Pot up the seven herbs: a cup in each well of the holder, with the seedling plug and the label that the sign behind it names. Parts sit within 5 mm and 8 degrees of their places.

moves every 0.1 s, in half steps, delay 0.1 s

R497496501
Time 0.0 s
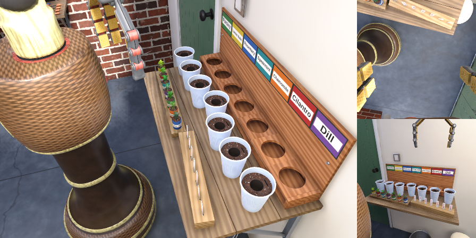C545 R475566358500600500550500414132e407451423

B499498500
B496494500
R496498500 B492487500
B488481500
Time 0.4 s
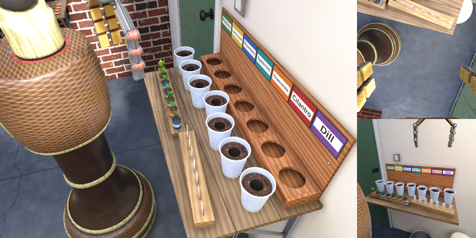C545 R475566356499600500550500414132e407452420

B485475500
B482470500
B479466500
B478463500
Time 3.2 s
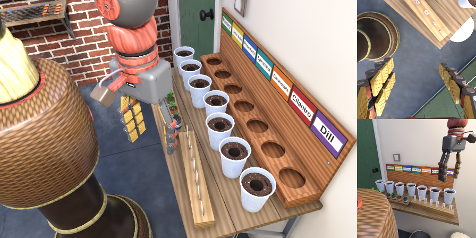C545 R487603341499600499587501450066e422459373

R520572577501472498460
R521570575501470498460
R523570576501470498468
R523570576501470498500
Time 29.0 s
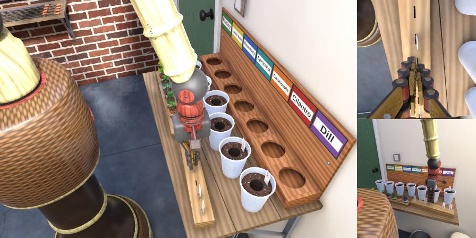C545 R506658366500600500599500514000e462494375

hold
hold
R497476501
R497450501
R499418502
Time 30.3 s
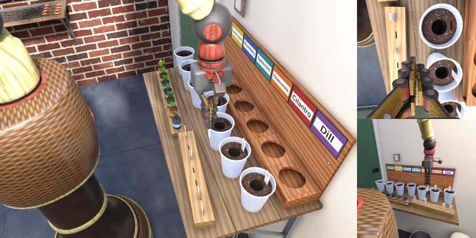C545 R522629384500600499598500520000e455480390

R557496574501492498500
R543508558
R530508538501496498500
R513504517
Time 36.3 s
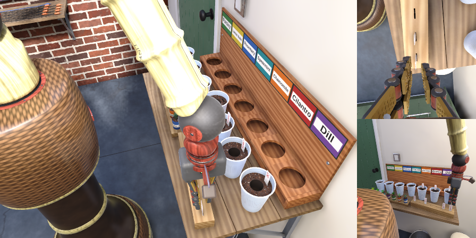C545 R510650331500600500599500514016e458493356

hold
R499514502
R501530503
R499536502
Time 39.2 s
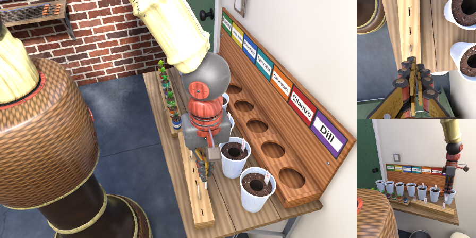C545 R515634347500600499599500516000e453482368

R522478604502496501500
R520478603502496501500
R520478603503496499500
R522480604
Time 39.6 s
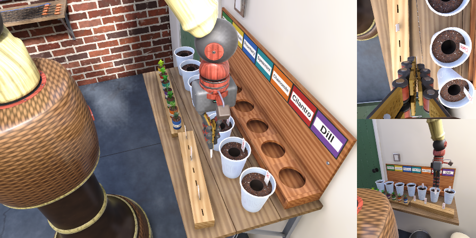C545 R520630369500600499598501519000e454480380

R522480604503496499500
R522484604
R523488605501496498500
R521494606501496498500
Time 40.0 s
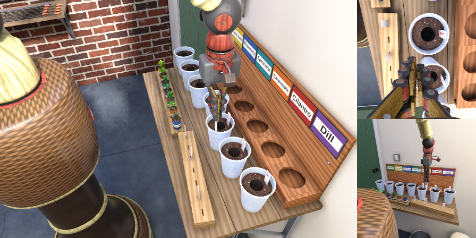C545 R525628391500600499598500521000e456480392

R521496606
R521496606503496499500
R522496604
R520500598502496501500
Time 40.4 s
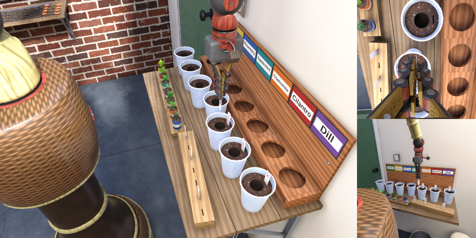C545 R531627413500600499597500524000e458483403

R519504590
R514506571501498498500
R508504548501498498500
R502500523
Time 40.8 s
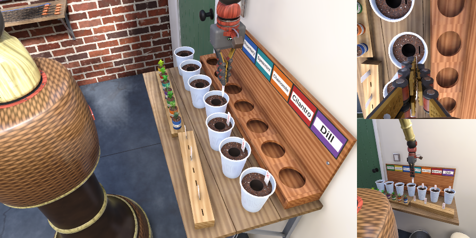C545 R535629428500600499597501525000e461487411

hold
hold
hold
R497498501
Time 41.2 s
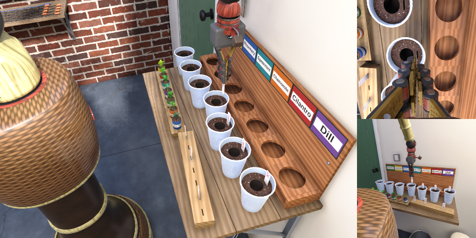C545 R535629429500600500597500526000e461487411

hold
R497500501
R498502499
R499506497
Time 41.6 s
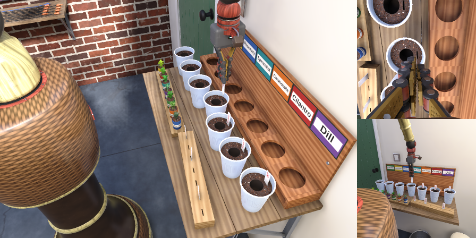C545 R535630429500600500597500526000e461487411

R499508497500502500500
R498510499
R498508499
R497508501
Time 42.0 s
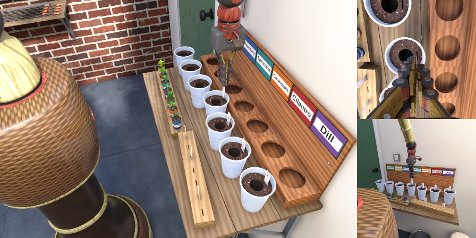C545 R535632429500600500597501525000e463489412

R497506501
R497508501
R498508499
R498510499
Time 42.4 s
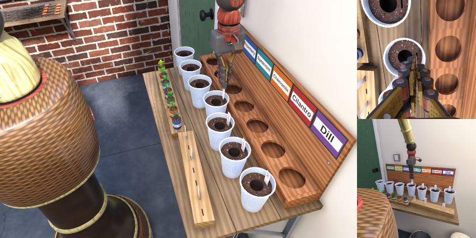C545 R535635429500600500597501525000e464490412

R498508499
R497508501
R497508501
R496508500
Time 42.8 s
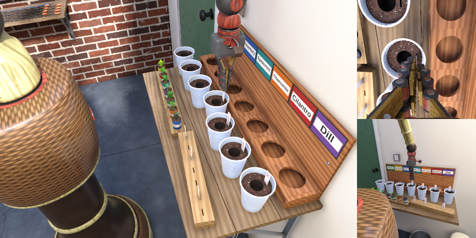C545 R535637429500600500597500525000e465492412

R496508500
R497508501
R497508501
R497508501
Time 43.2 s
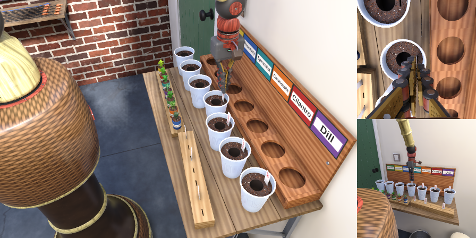C545 R535640429500600500597501525000e466493412

R498508499
R498508499
R497508501
R497508501
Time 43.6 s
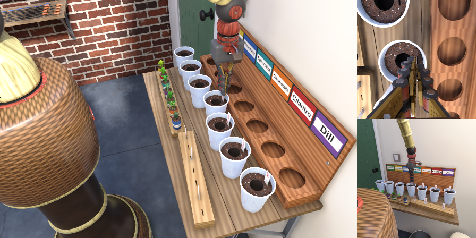C545 R535642429500600500597501525000e467495413

R497508501
R498506499501500498510
R496502500
R496498500500500500500
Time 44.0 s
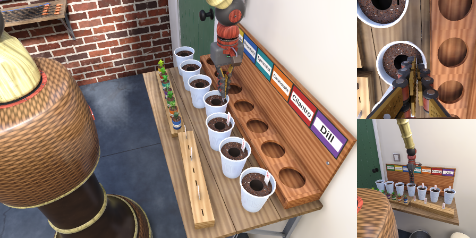C545 R535644429500600500597500525000e467496413

hold
hold
hold
hold
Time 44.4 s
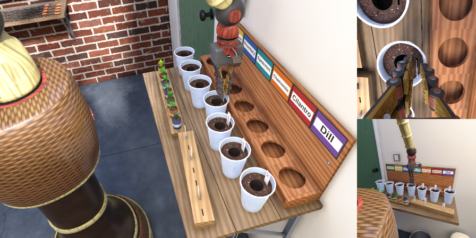C545 R535644429500600500597500525016e467496413

hold
hold
hold
R498476499
R498454499
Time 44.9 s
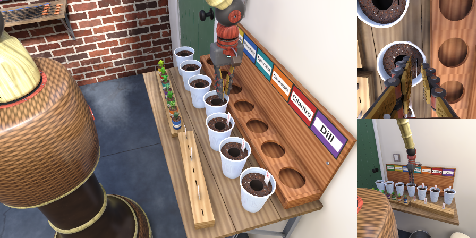C545 R535644429500600500597500525016e467495413

R493436496
R483440489
R468466475500502500500
R450500459500504500500
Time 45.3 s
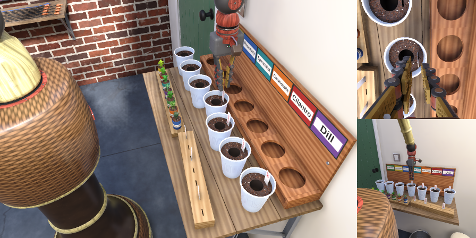C545 R533633427500600500597500525016e461487410

R434528444499506502500
R427536437500506500500
R421540433500506500500
R421540433500508500500
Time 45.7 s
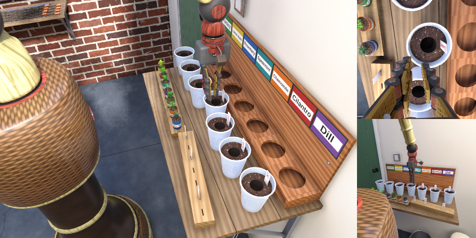C545 R519639416500600500598500521016e458485404

R425540436499508502500
R431536442499506502500
R445528456498504499500
R460518470498504499500
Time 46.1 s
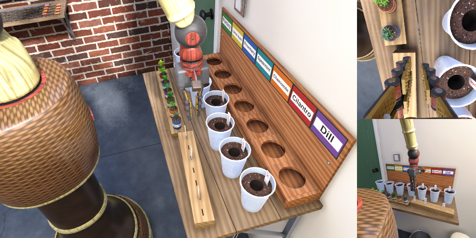C545 R504647403500600501599500516016e456486398

R478508486
hold
hold
R497496501
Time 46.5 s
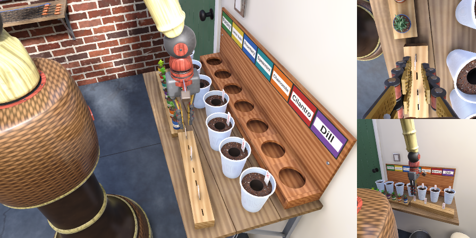C545 R501650400500600500599500514016e456486397

hold
hold
R496496500
hold
hold
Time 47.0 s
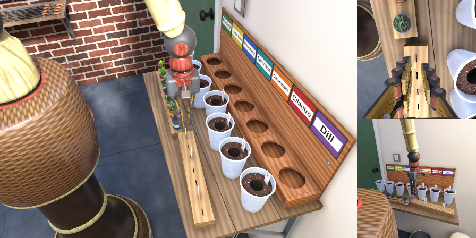C545 R501649400500600500599500514016e456486397

hold
R497514498500498500500
R497532498500496500500
R497538498
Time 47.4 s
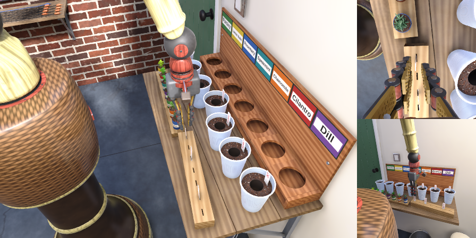C545 R500653399500600500599500516016e458488397

R498530499
R496516500
R497502501
hold
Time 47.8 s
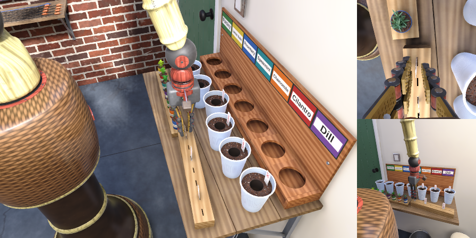C545 R501658399500600500599500516016e461492397

R497496501500500500484
hold
hold
hold
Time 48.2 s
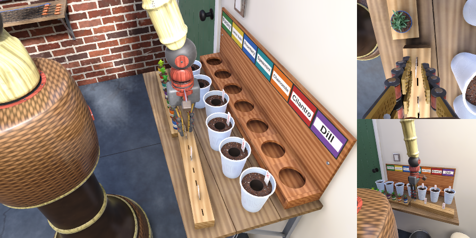C545 R501658399500600500599500516015e461492397

hold
hold
hold
hold
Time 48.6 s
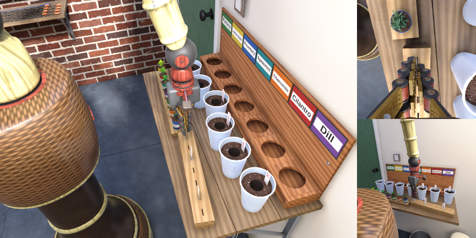C545 R501658399500600500599500516000e461492397

hold
hold
hold
R497474501
R497446501
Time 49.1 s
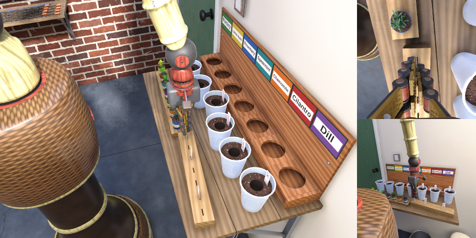C545 R501656399500600500599500516000e460491397

R498416503
R499406509
R508416531
R519438560500498500500
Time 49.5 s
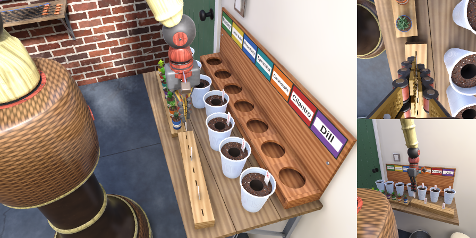C545 R502639402501600500599499516000e450479398

R529460585499496502500
R535470601502494501500
R535474605502494501500
R533472604503494499500
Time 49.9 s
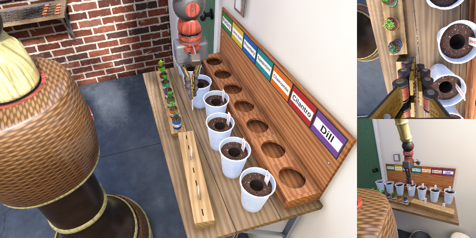C545 R509632422500600499598501519000e449478408

R532472603503494499500
R534474602503494499500
R533486601
R532498594501496498500
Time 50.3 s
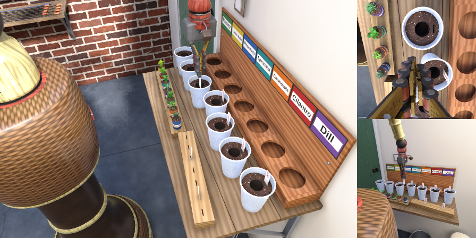C545 R517628443500600499597501523000e451481419

R525504573501496498500
R517504548503496499500
R507502523
hold
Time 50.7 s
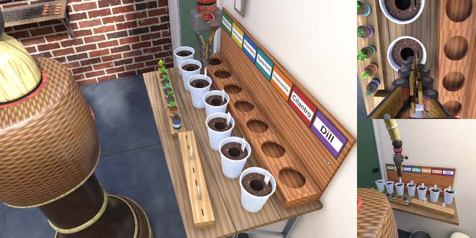C545 R521629455500600500597500526000e454485425

hold
hold
hold
hold
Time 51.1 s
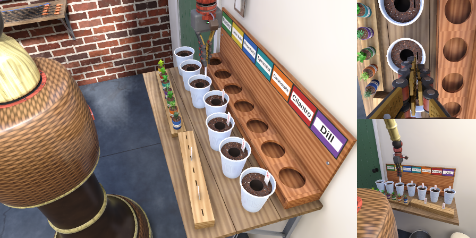C545 R521629455500600500597500526000e454485425

R501498498
R502498497
hold
hold
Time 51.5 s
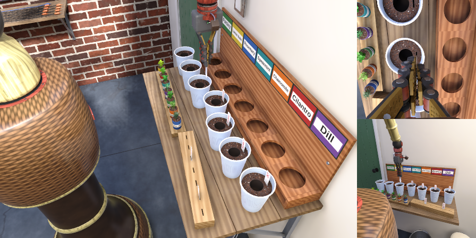C545 R522629455500600500597500526000e454485425

hold
R497500498
R498504496500504500500
R499508494500506500500
R499508494500506500500
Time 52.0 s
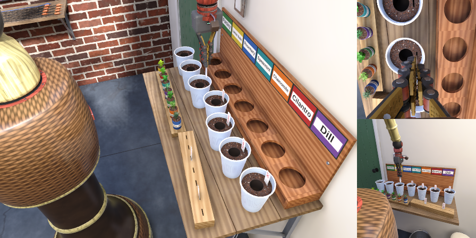C545 R522630455500600500597500524000e455486425

R499508494500504500500
R498508496
R498508496
R497508498
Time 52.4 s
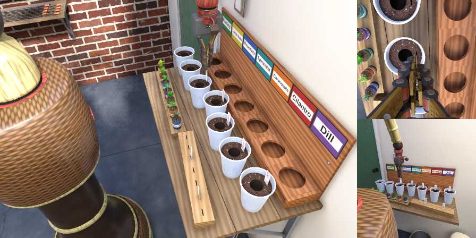C545 R522633454500600500598500522000e456487425

R498508499
R498508499
R499508497
R498496499
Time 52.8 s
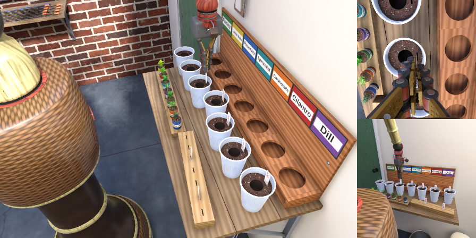C545 R522635454500600500598500522000e457488425

hold
hold
R499498497
hold
